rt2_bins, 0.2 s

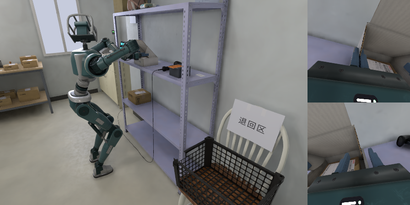R 531 -125 1130, 100 -8 -3, -8 -100 -1, 56. L 551 58 1128, 100 0 -3, 0 -100 5, 2. Base. Camera -317 -1678 1406, 47 79 -40, 85 -52 -3

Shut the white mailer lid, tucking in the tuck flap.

0 104 127 132 126 129 118 125 128 128 128 129 128 128 254 128 128 128
